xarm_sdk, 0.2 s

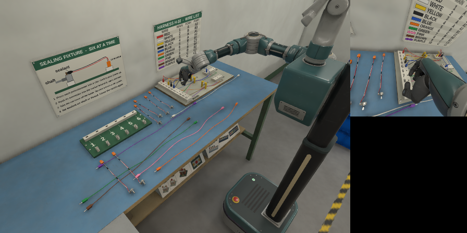R 626 138 939, 15 25 -96, 86 -51 0, 8, tips 17 30 106, 18 64 108, 6 43 74, -10 40 66, -22 39 59. Base. Camera -134 905 1608, 55 -52 -65, -69 -72 -1
arm.set_servo_cartesian([626.0, 137.7, 938.9, -180.0, -17.0, 59.1])
arm.set_gripper_position(75)
arm.move_thumb(17.5, 30.3, 106.4)
arm.move_index(17.9, 64.1, 108.0)
arm.move_middle(6.3, 43.4, 74.1)
arm.move_ring(-9.9, 40.2, 66.2)
arm.move_little(-21.5, 38.9, 59.4)
base.move(0.0, 0.0, 0.0)

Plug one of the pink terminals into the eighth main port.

arm.set_servo_cartesian([625.7, 136.1, 939.2, -179.9, -17.1, 59.1])
arm.move_thumb(17.6, 30.1, 106.4)
arm.move_index(17.9, 64.1, 107.9)
arm.move_middle(6.2, 43.4, 73.7)
arm.move_ring(-10.0, 40.3, 65.6)
arm.move_little(-21.4, 39.3, 59.1)
base.move(-1.1, 8.0, 1.7)
